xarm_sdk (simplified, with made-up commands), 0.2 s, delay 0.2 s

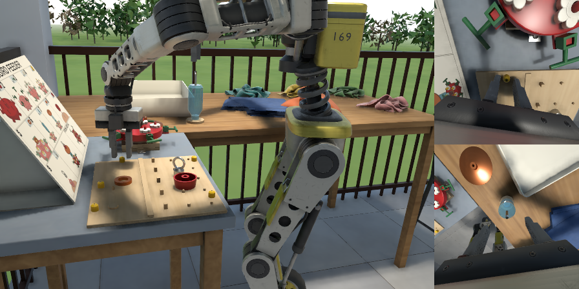R 368 -258 1047, 0 0 -100, 0 -100 0, 76. L 487 216 834, -1 0 -100, -99 -12 0, 27. Base. Camera 157 1058 1163, 9 -94 -32, -99 -10 3
right.set_servo_cartesian([368.1, -258.1, 1047.3, -180.0, -0.1, 0.0])
right.set_gripper_position(587)
left.set_servo_cartesian([487.0, 216.4, 833.8, 179.7, 0.2, -83.3])
left.set_gripper_position(210)
base.move(0.0, 0.0, 0.0)

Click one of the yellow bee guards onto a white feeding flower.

right.set_servo_cartesian([368.2, -258.0, 1047.2, -180.0, 0.0, 0.0])
left.set_servo_cartesian([487.5, 215.2, 825.2, 179.8, 0.1, -83.4])
base.move(-0.1, 0.0, 0.0)
